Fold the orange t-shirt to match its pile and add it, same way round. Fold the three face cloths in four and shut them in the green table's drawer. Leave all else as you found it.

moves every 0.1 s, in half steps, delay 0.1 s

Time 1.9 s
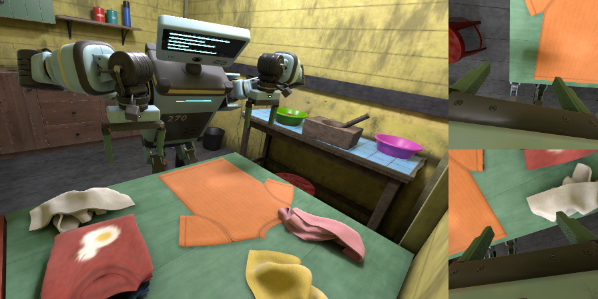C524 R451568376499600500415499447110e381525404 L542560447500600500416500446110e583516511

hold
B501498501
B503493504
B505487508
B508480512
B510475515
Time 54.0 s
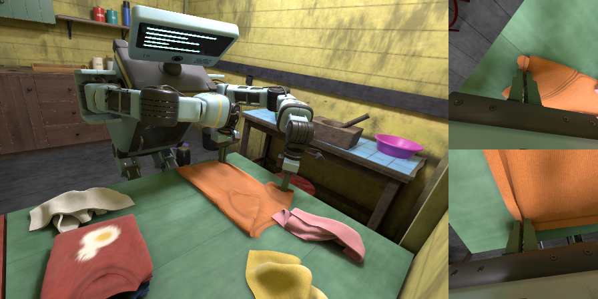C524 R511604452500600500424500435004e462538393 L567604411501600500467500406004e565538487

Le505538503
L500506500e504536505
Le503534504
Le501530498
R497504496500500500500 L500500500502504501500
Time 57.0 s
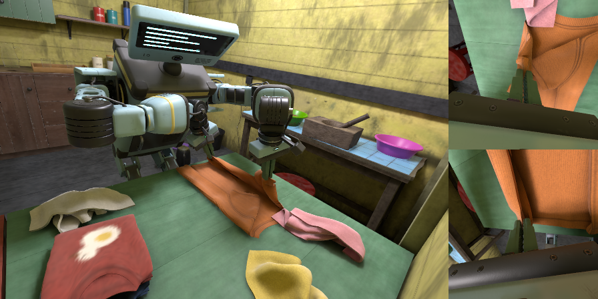C524 R499595442535589530433546442004e431543367 L544583392516598515414521453004e543534461

R491510491507500490500 L475510478505516498500
R490512493507500490500 L475514478505516498500
R494512495507500490500 L477516479505516498500
R496514495508500493500 L478518482507516499500
R496514495508500493500 L480520483507516499500
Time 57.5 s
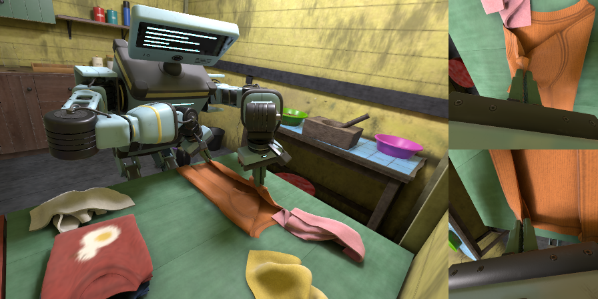C524 R497598440542583537437556446004e422551363 L537586386520596518408525470004e532537452

R495514497507500490500 L481520484505516498500
R497514496506500492500 L482520486505516498500
R499512497505500494500 L486518488504512500500
R501510498505500496500 L491514491504510500500
R500506500504500497500 L496510495
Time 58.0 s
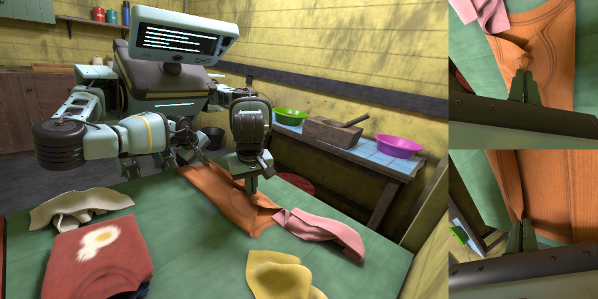C524 R496601439548578541441563449004e417556361 L533591382523595520405527482004e525540448

R500502500
hold
L500500500
hold
R500500500500500500510 L498500499502502501510
R500498500500500500504 L498502499502502501506
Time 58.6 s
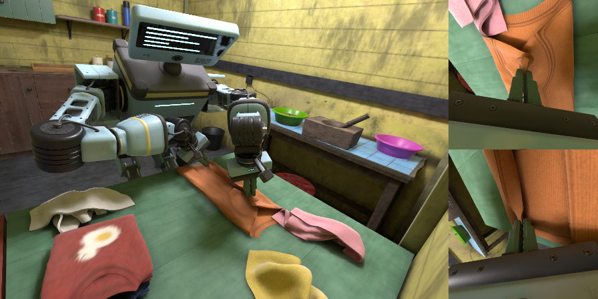C524 R496602439548577542442564450004e415557361 L533592382524595521405527484004e523540448

R500496500500500500511 L496504498500500500518
R498496499 L496506495497500501500
R497494496500500500522 L492506494495500506527
R494492495 L488506492490500511500
R494494495500500500506 L485504490488500514506
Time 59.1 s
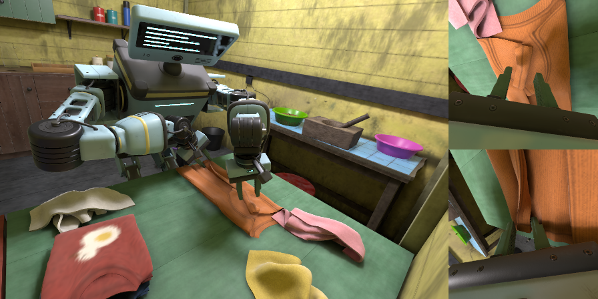C524 R496600439548577542442564450028e415556361 L531593381521596518404524484039e523541447

R496494495 L487502491489500512500
R496496495 L490502493494500508500
R496496498 L495502497497500505500
L498500499499500502500
hold
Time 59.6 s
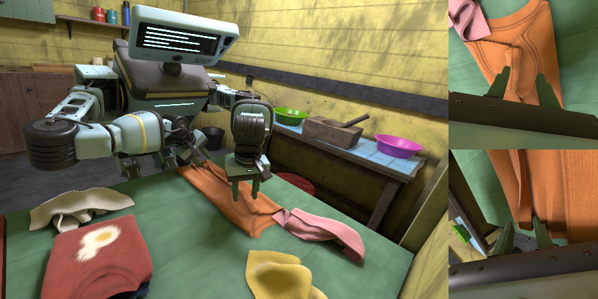C524 R495599438548577542442564450034e413556360 L529594379513598512403515483045e527542449

hold
R501492498e501486498 L502498501497498501497
R499482497 L505498503495494504494
R498474495 L509496505494490508500
R497470487499500502493 L512496506493488510496
